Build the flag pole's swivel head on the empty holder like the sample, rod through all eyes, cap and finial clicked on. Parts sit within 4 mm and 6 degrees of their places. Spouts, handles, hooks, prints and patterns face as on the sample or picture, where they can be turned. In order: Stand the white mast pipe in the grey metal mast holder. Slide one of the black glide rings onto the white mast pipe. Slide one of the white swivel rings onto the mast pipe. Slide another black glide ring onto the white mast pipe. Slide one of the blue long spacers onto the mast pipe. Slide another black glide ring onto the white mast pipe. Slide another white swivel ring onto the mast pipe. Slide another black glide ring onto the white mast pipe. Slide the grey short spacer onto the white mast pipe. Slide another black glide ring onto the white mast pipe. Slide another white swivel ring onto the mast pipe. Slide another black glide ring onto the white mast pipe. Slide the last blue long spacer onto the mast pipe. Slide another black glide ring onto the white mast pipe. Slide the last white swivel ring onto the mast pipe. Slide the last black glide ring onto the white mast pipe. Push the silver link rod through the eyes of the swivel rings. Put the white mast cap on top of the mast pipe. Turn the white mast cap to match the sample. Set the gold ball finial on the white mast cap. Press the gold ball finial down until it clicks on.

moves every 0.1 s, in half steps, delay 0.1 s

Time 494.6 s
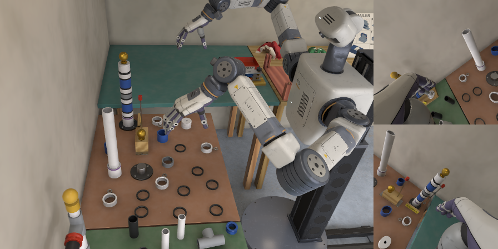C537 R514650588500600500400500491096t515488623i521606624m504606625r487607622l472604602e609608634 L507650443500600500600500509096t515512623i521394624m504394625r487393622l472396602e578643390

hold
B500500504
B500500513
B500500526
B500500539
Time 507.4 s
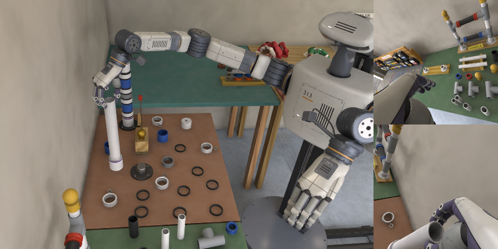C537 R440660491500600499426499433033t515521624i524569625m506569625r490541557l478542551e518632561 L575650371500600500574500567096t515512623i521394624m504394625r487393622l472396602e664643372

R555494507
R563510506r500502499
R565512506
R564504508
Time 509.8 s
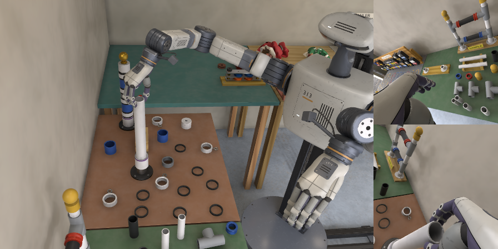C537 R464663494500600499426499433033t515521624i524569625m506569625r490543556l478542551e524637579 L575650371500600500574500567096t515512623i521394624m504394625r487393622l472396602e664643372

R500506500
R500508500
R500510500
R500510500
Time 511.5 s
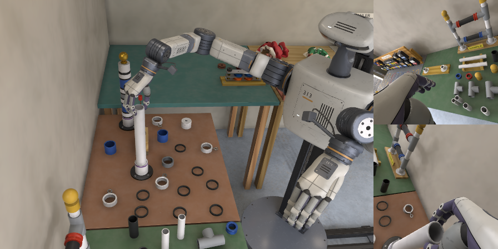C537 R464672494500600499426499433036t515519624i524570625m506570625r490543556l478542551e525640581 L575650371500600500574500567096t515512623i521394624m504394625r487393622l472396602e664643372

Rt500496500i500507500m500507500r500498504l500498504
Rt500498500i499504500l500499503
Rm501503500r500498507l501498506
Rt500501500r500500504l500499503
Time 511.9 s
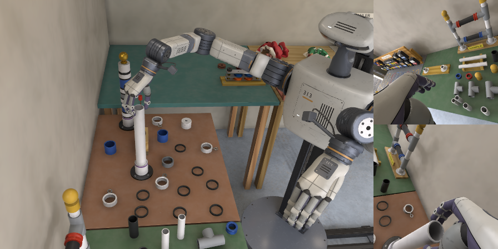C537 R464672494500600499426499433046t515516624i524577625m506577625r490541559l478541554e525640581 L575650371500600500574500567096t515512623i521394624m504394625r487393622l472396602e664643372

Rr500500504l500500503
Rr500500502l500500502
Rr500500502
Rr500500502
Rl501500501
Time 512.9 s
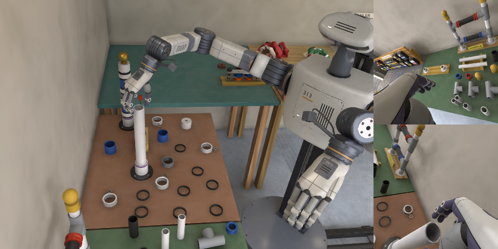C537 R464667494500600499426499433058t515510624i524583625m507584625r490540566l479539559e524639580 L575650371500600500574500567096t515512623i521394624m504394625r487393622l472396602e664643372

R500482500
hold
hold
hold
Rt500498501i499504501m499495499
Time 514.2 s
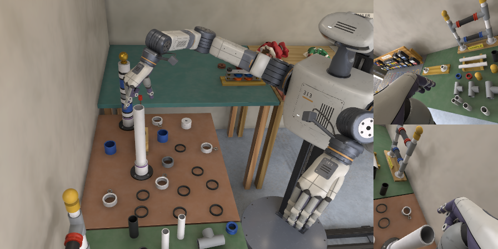C537 R464663494500600499426499433070t515488623i515604624m506544575r490540566l478539560e524638579 L575650371500600500574500567096t515512623i521394624m504394625r487393622l472396602e664643372

hold
Re496516497
Re493524495
R498500500e491534493
Re491530491
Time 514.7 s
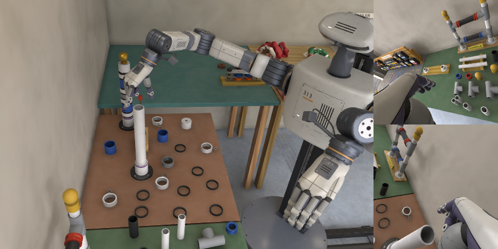C537 R464663494500600499426499433070t515488623i515604624m506544574r490540566l478539560e523642578 L575650371500600500574500567096t515512623i521394624m504394625r487393622l472396602e664643372

Re493530493
Re493528491
Re493530491
Re492530489
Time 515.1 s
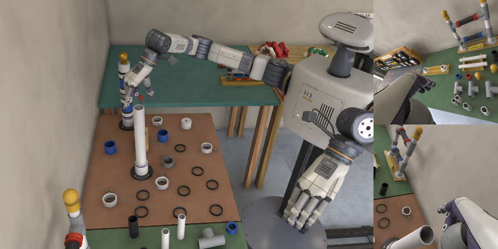C537 R464663494500600499426499433070t515488623i515604624m506544574r490540566l478539560e521648576 L575650371500600500574500567096t515512623i521394624m504394625r487393622l472396602e664643372

Re492530489
Re492532485 Le496502501
Re494532483
Re493534481
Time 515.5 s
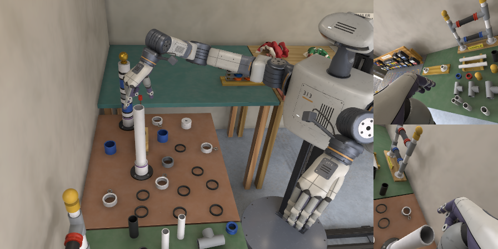C537 R464663494500600499426499433070t515488623i515604624m506544574r490540566l478539560e520654573 L575650371500600500574500567096t515512623i521394624m504394625r487393622l472396602e663643372

Re493538479
Re493538475
Re492542469
Re494542469
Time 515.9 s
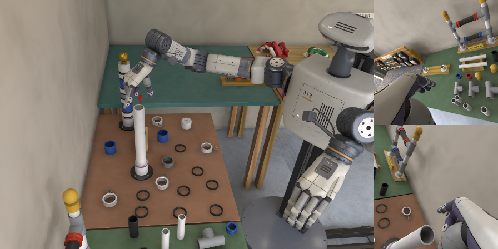C537 R464663494500600499426499433070t515488623i515604624m506544574r490540566l478539560e519662569 L575650371500600500574500567096t515512623i521394624m504394625r487393622l472396602e664643372

Re493542463
hold
Re498516484
R500500500
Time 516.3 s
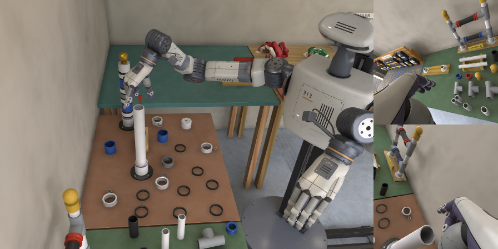C537 R464663494500600499426499433070t515488623i515604624m506544574r490540566l478539560e518667564 L575650371500600500574500567096t515512623i521394624m504394625r487393622l472396602e664643372

hold
hold
hold
hold
hold
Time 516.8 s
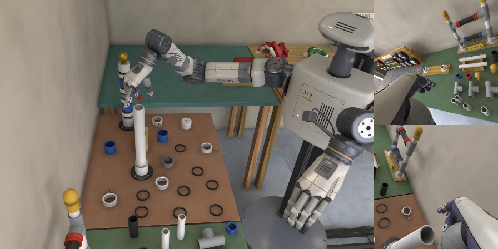C537 R464663494500600499426499433070t515488623i515604624m506544574r490540566l478539560e518668563 L575650371500600500574500567096t515512623i521394624m504394625r487393622l472396602e664643372

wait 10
R508504487498502500500t500508501i500496501
R518510469498504498500t500516501i500488501
R529526446496504497500t500515501i500488501
R535542429495504495500t500512500i500492499
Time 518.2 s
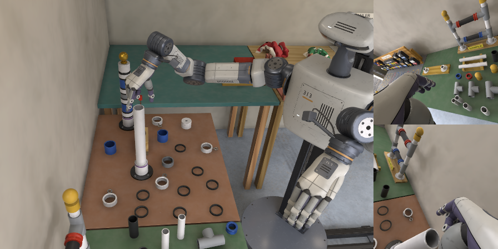C537 R467665489501600497425498434051t515502624i515592626m506544574r490540566l478539560e517670561 L575650371500600500574500567096t515512623i521394624m504394625r487393622l472396602e664643372

R534560417493506495500i500493499
R527574416495506495500t500504500i500497500
R516586423496506497500t500503500
R505594431496504499500t500508500i500494500m500500499r500500499l500501499
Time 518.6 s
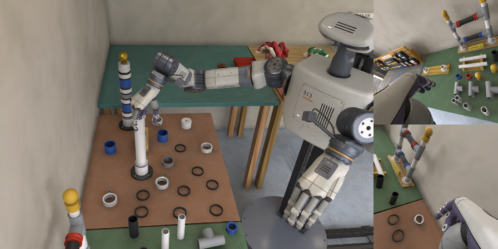C537 R473679473504600494422499437042t515508624i515587626m506544574r490540566l478539560e518677554 L575650371500600500574500567096t515512623i521394624m504394625r487393622l472396602e664643372

R496600438498506498500t500501500i500498500m501500500r500501500l501500500
R490602443498506498500t500508500i500492500m500500499r500500499l501500499
R487606447498506498500t500496500i500502500m500500501r500500501l500500501
R486608451496506499500i500502500
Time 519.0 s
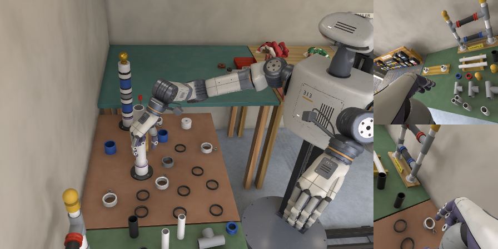C537 R471702460505600492419499441036t515512625i515582626m506544574r490540566l479539559e520686548 L575650371500600500574500567096t515512623i521394624m504394625r487393622l472396602e664643372

R486606453496508499500
R488606453496510499500t500498500
R490608455494512499500r500500499
R490610457494512497500
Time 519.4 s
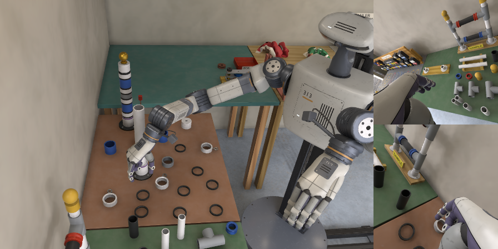C537 R469721451506599488416499446040t515509624i515585626m506544575r490540567l478539560e524695541 L575650371500600500574500567096t515512623i521394624m504394625r487393622l472396602e664643372

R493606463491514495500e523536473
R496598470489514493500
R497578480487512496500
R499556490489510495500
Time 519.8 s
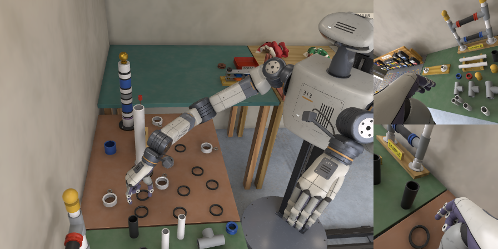C537 R468740445509598481412499453040t515509625i515585626m506544575r490540566l478539560e529702536 L575650371500600500574500567096t515512623i521394624m504394625r487393622l472396602e664643372

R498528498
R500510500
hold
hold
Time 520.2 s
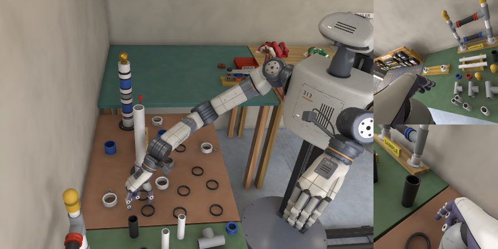C537 R468744444510597478410499455040t515509625i515585626m506544575r490540566l478539560e530704536 L575650371500600500574500567096t515512623i521394624m504394625r487393622l472396602e664643372

R500500500
R502498502
R511486505498504500500
R525474509498508500500
R548478514498514500500
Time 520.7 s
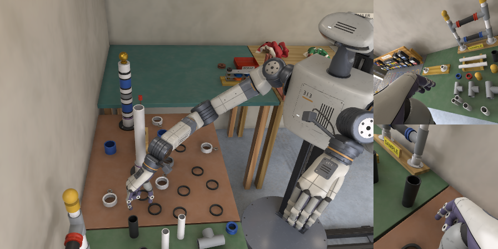C537 R469742445509597477410498457040t515509625i515585626m506544575r490540566l478539560e530704538 L575650371500600500574500567096t515512623i521394624m504394625r487393622l472396602e664643372

R565492518498516498500
R556512515500514498500
R534526510502510500500
R515522504502506500500
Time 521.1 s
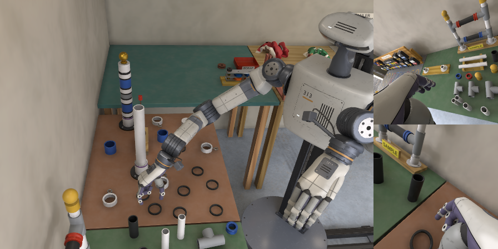C537 R480742448507597476406498466040t515509625i515585626m506544575r490540566l478539560e534709543 L575650371500600500574500567096t515512623i521394624m504394625r487393622l472396602e664643372

hold
R500502500
hold
hold
R501512496t500502500i500498500m500500499l501500499
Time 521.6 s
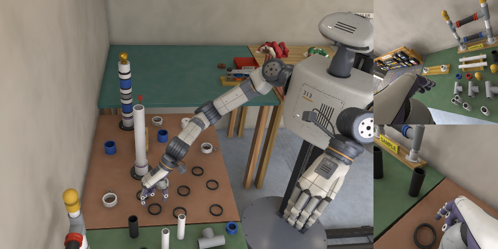C537 R481744448507597476405499468040t515509625i515585626m506544575r490540566l478539560e535709543 L575650371500600500574500567096t515512623i521394624m504394625r487393622l472396602e664643372

R501524494t500507500i500494500m500500498r500500499l501500498
R501530494t500502500i500499500m500500499r499500500l501500500
R499526496t500506500i500494500m500500499r500500499l500500499
Rt500499500i500501500m500500501r500500501l500500501
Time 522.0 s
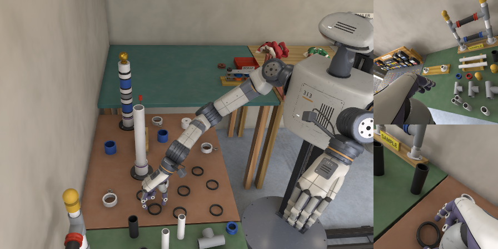C537 R481749447507597476405499468034t515513625i515581626m506544573r490540565l479539559e536711542 L575650371500600500574500567096t515512623i521394624m504394625r487393622l472396602e664643372

R500506500
hold
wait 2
R500502500
R500506500
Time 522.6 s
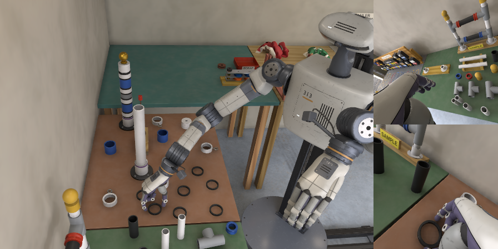C537 R481750447507597476405499468036t515512625i515582626m506544574r490540566l479539560e536711542 L575650371500600500574500567096t515512623i521394624m504394625r487393622l472396602e664643372

R500508500
R500510500
R500500500
hold
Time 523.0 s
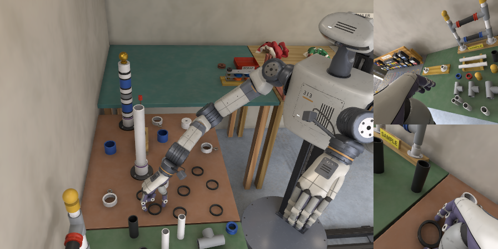C537 R481750447507597476405499468036t515512624i515582626m506544574r490540566l479539560e536711542 L575650371500600500574500567096t515512623i521394624m504394625r487393622l472396602e664643372

Rt500499500
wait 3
R500502500
hold
hold
Rt500505500i500495500
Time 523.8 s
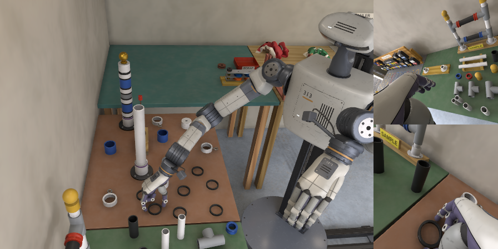C537 R481750447507597476405499468036t515511624i515582626m506544574r490540566l479539560e536711542 L575650371500600500574500567096t515512623i521394624m504394625r487393622l472396602e664643372

hold
R500502500i500495500
Rt500504500i500494500
Rt500502500i500497500
Rm500500498r500500498l500500498
Rm500500497
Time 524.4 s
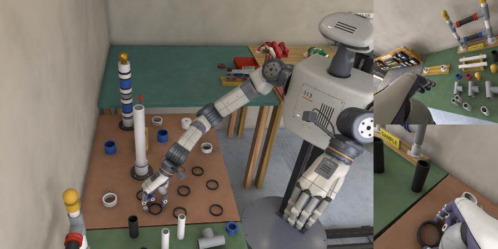C537 R481750447507597476405499468032t515513625i515577626m506544574r490540566l479539559e536711542 L575650371500600500574500567096t515512623i521394624m504394625r487393622l472396602e664643372

Rt500504499i501496499r500500497l500500498
Rm500500498r500501498l500500498
hold
hold
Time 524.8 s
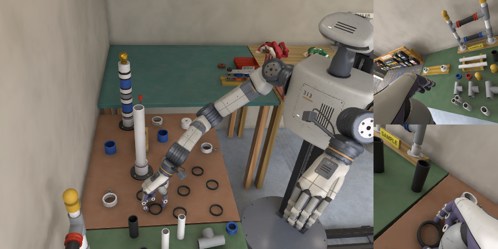C537 R481750447507597476405499468031t516513624i516576625m506544571r490541563l478539557e536711542 L575650371500600500574500567096t515512623i521394624m504394625r487393622l472396602e664643372

hold
R500500500t500504500i500497500
R500496500i500498500
R498484502t500503500
R497464504m500500501l501500501
R493434511502500500500r500500501
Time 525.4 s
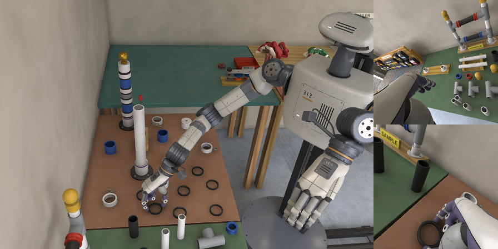C537 R481747447507597476405499468031t515514624i515577625m506544571r490541563l478539557e536710543 L575650371500600500574500567096t515512623i521394624m504394625r487393622l472396602e664643372

R490408519
R489394526
R488388530
R488388532500500500500
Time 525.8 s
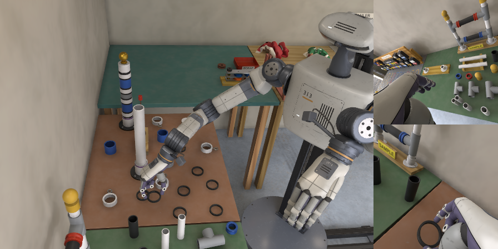C537 R479730451507597477405499468031t515514624i515577625m506544571r490541564l479539557e531704545 L575650371500600500574500567096t515512623i521394624m504394625r487393622l472396602e664643372

R486386534500502500500e470454514
R486388534e469450512
R484388534
R485388538
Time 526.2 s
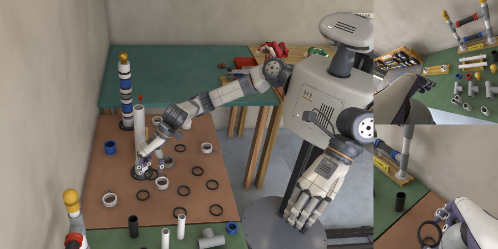C537 R476705459506597477405499469031t515514624i515577625m506544571r490541564l479539557e525695548 L575650371500600500574500567096t515512623i521394624m504394625r487393622l472396602e664643372

R485390540
R485392542
R484392546500502500500
R483396553
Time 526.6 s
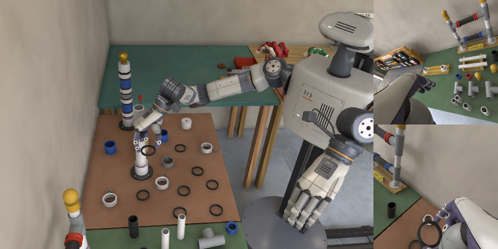C537 R473683467506597477405499469031t515514624i515577625m506544571r490541564l479539557e520685548 L575650371500600500574500567096t515512623i521394624m504394625r487393622l472396602e664643372

R481400559
R479408569
R478420578500502500500
R473444586500504500500
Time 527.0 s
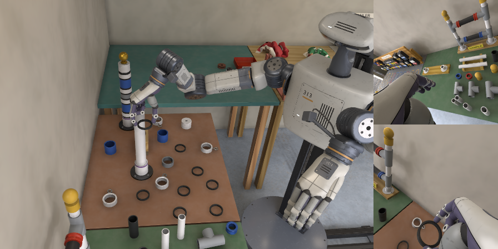C537 R470667479506597477405499470031t515514624i515577625m506544571r490541564l479539557e517676552 L575650371500600500574500567096t515512623i521394624m504394625r487393622l472396602e664643372

R473472586500506500500
R477498570500508500500
R484514546500508500500
R493516521
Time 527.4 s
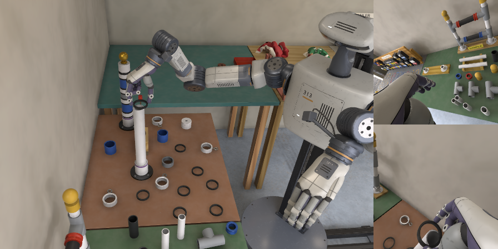C537 R465662494505597476403499474031t515514624i515577625m506544571r490541564l479539557e519674561 L575650371500600500574500567096t515512623i521394624m504394625r487393622l472396602e664643372

hold
hold
hold
hold
R496510501500500498500
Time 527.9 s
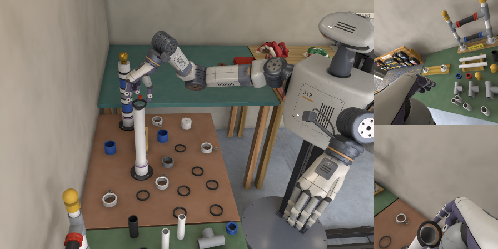C537 R464663496505597477403498475031t515514624i515577625m506544571r490541564l479539557e519675562 L575650371500600500574500567096t515512623i521394624m504394625r487393622l472396602e664643372

R494518501
R494524501
R496520501
R500518500
